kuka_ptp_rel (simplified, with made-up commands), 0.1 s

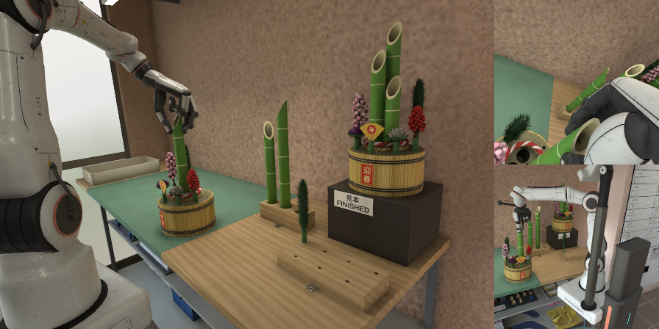R joints -36 3 94 -62 87 53, 558 221 364, -1 0 -100, 82 -57 -1, 24, tips 21 43 176, 34 88 178, 7 90 178, -14 61 80, -31 59 72. Torso joints 496. Base. Camera -79 -586 461, 76 61 -23, 61 -79 -7

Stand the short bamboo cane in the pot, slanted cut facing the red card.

PTP_REL {A1 -0.02, A2 0.06, A3 0.56, A4 0.12, A5 -0.62, A6 0.64}
GRIP(9.2)
